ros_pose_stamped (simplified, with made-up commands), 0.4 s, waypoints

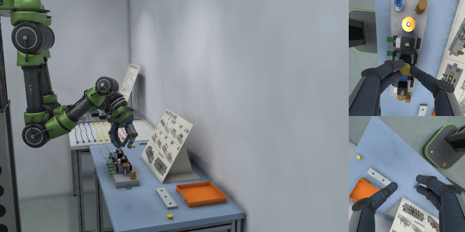R 398 -360 1041, 0 0 -100, -70 71 0, 35, tips 0 -26 146, 12 26 146, -12 26 147. L 435 -27 941, 0 1 -100, 100 1 0, 9, tips 0 13 144, 12 -13 146, -12 -13 146. Base. Camera 174 -1782 1453, 29 94 -21, 96 -29 0
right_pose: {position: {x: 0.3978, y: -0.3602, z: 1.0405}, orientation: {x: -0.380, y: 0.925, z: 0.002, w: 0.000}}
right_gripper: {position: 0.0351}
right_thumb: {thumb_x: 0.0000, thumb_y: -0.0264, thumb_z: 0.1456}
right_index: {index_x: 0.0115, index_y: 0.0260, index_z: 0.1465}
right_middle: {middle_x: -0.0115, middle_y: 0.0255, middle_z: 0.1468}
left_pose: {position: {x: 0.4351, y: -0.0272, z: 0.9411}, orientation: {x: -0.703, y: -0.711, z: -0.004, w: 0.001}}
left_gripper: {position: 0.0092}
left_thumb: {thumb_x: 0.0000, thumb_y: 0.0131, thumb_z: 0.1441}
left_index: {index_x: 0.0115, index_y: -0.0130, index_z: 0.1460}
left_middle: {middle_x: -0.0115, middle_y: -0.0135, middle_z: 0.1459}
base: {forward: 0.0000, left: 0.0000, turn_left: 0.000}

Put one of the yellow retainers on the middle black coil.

right_pose: {position: {x: 0.3981, y: -0.3596, z: 1.0413}, orientation: {x: -0.383, y: 0.924, z: 0.001, w: -0.002}}
right_gripper: {position: 0.0354}
right_thumb: {thumb_x: 0.0000, thumb_y: -0.0263, thumb_z: 0.1457}
right_index: {index_x: 0.0115, index_y: 0.0258, index_z: 0.1472}
right_middle: {middle_x: -0.0115, middle_y: 0.0256, middle_z: 0.1468}
left_pose: {position: {x: 0.4336, y: -0.0311, z: 0.9314}, orientation: {x: -0.703, y: -0.711, z: -0.001, w: 0.000}}
left_gripper: {position: 0.0000}
left_thumb: {thumb_x: 0.0000, thumb_y: 0.0012, thumb_z: 0.1391}
left_index: {index_x: 0.0115, index_y: -0.0026, index_z: 0.1422}
left_middle: {middle_x: -0.0115, middle_y: -0.0029, middle_z: 0.1420}
base: {forward: 0.0000, left: 0.0003, turn_left: 0.000}
